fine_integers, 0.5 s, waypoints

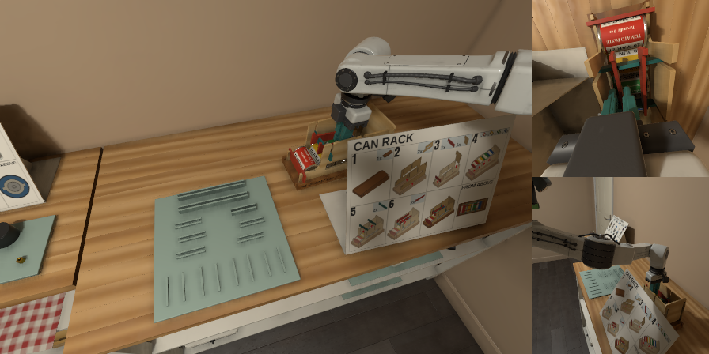R 878 -252 141, 0 0 -100, 99 -11 0, 13. Base. Camera 510 162 611, 56 -27 -79, -43 -90 0
87756,-25237,14094,23418,20910,21,1328,0,0,0

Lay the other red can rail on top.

87698,-24906,23602,23449,20932,0,5328,-3,0,1
